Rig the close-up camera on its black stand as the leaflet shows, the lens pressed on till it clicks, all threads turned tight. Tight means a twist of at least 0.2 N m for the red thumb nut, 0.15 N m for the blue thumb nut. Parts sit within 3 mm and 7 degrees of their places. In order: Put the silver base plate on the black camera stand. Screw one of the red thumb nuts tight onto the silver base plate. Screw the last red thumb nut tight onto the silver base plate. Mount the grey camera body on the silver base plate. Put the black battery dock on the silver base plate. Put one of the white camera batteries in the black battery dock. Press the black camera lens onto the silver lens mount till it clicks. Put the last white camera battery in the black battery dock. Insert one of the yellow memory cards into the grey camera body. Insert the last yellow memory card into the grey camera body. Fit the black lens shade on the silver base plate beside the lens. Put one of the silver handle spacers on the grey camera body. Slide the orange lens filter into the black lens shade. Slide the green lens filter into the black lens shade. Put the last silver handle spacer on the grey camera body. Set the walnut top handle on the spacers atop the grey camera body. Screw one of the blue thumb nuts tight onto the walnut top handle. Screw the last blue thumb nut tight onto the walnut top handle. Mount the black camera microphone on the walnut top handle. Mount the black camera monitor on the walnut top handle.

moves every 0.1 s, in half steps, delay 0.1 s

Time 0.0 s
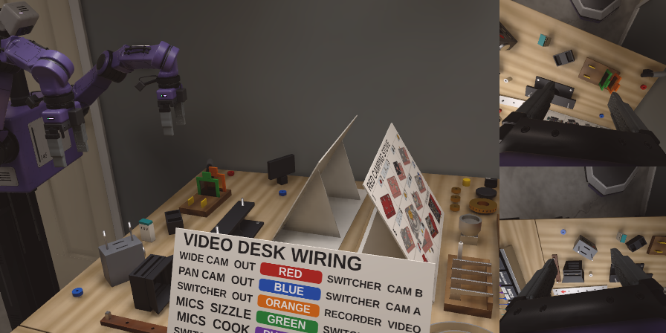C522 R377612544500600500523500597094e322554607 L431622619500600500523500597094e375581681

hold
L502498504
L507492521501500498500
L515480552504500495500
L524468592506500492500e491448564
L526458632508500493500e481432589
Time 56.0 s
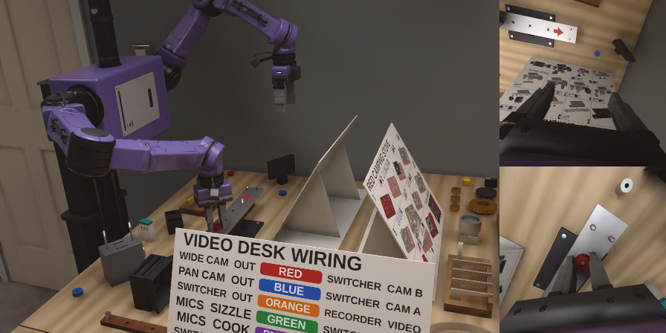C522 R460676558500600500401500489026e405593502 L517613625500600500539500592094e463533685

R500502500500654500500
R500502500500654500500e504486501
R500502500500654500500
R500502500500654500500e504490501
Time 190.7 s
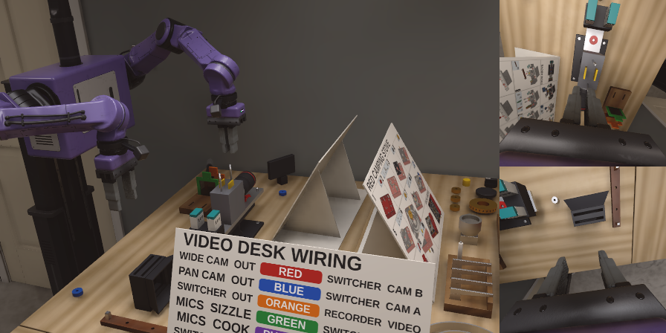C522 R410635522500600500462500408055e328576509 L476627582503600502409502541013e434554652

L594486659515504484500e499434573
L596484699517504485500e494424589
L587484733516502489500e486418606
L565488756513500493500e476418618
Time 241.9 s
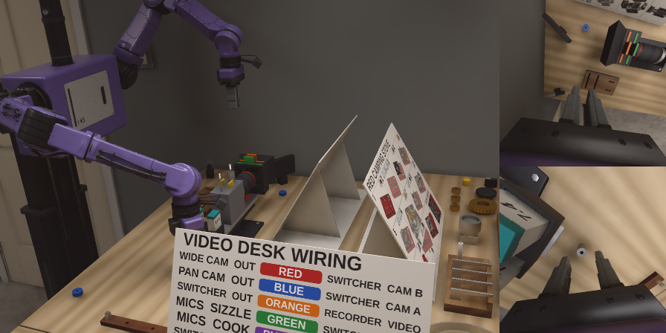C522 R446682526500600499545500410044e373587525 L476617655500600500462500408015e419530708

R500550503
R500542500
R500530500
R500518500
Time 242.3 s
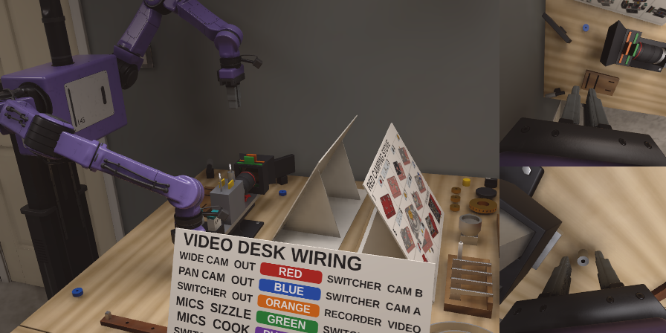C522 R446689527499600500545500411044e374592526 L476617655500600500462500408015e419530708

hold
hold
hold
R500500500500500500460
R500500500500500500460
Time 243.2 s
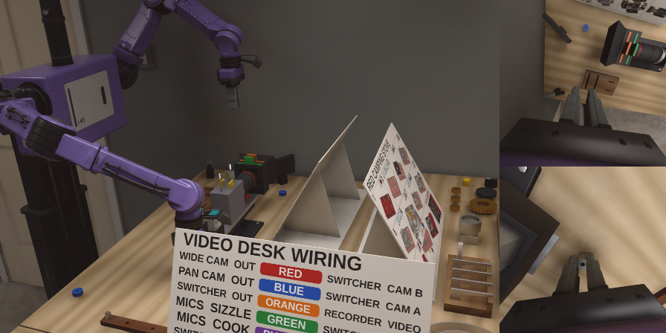C522 R447690527499600500545500411018e375592526 L476617655500600500462500408015e419530708

R500452500
R500416500
R500392500
R500376503
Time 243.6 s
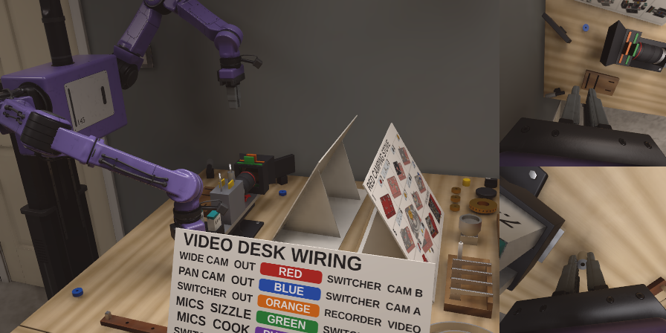C522 R447679527500600500545500411018e372586524 L476617655500600500462500408015e419531708

R501370506500498500500
R506370518500492500500
R514374531502486501500
R522384553500476503500
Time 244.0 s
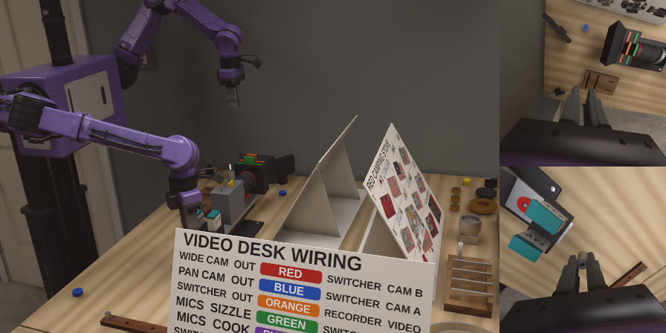C522 R447658529501600500548499412018e368575523 L476617655500600500462500408015e419531708

R530396572500468503500
R537414589499460502500
R542426599500456500500
R545436606500452500500
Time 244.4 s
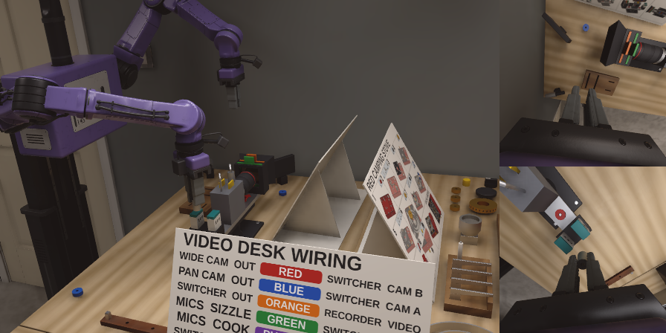C522 R452643540500600499563500422018e371569527 L476617655500600500462500408015e419530708

R546438607500450500500
R546440607500450500500
R543444604500452500500
R539460594500458500500
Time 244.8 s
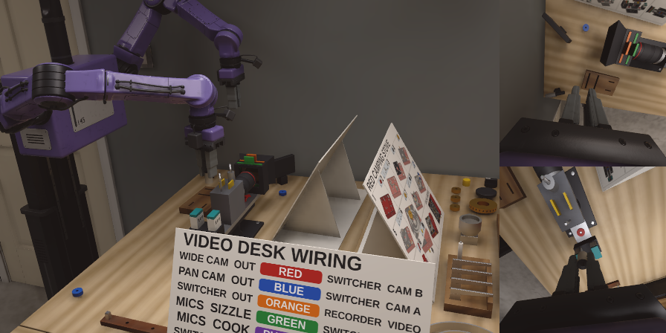C522 R460633557499600499582500443018e379564536 L476617655500600500462500408015e419530708

R531480577500466500500
R520508549500478500500
R510528523
R504528505
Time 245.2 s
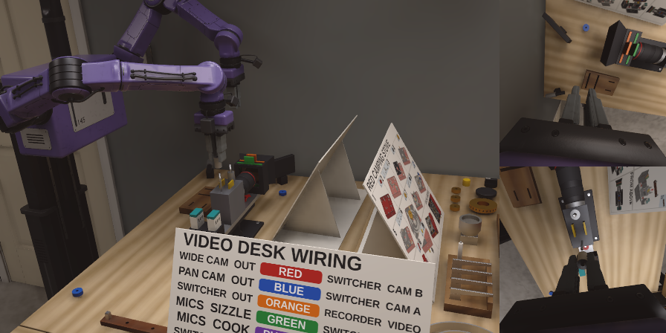C522 R465631570499600499591500460018e386564546 L476617655500600500462500408015e419530708

R500518500
hold
hold
hold
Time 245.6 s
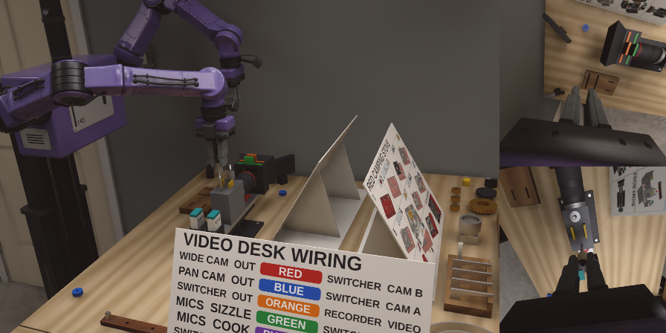C522 R465633570500600499592500460018e387565546 L476617655500600500462500408015e419530708

hold
R500506500
R497514500
R498518503
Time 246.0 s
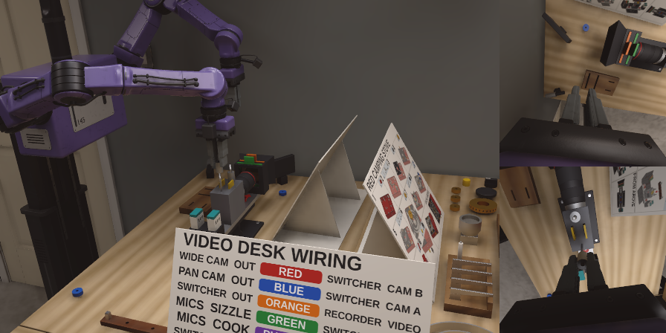C522 R465634570500600499591500460018e387565546 L476617655500600500462500408015e419530708

R498518503
R499512502
hold
R500502500501500498500
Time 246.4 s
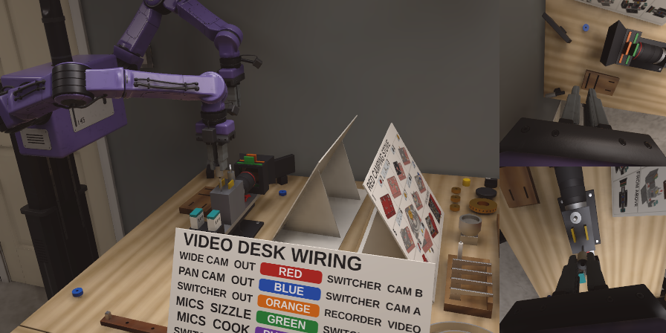C522 R465637570499600499591500460018e387566545 L476617655500600500462500408015e419530708

hold
hold
hold
R498508499
R498520499
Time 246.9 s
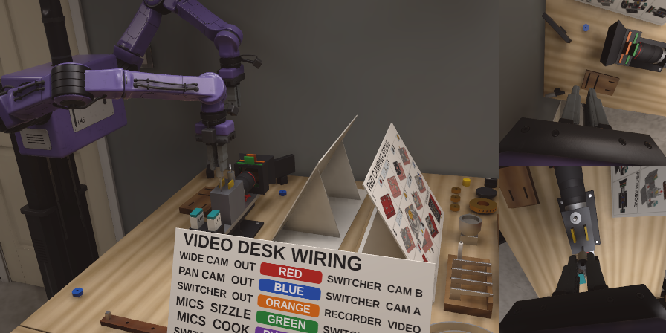C522 R465637570500600499592500460018e387566545 L476617655500600500462500408015e419530708

R498534499
R500542500
R500546500
R500544500
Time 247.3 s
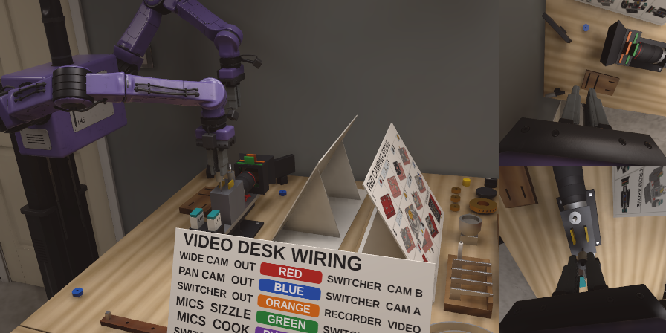C522 R465641570500600499591500460018e387568544 L476617655500600500462500408015e419530708

R500536500
R500528500
hold
hold
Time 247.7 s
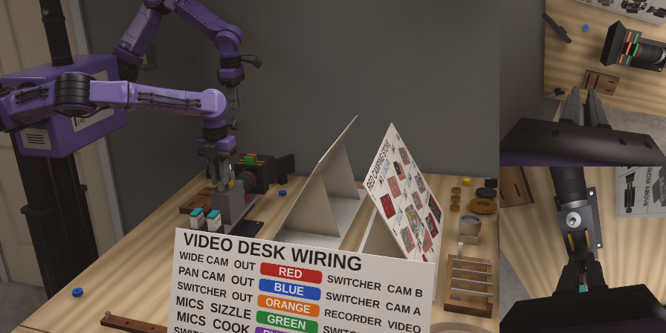C522 R465648570500600499591500460018e388572544 L476617655500600500462500408015e419530708

hold
hold
R500502500500500500519
hold
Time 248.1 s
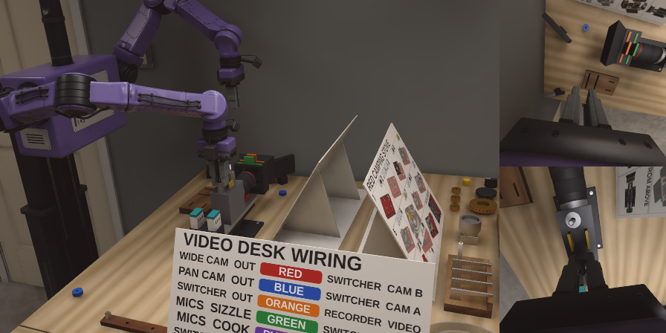C522 R465648570500600499591500460024e388572544 L476617655500600500462500408015e419530708

hold
hold
R500496500
R500476500
R496456495500502500500
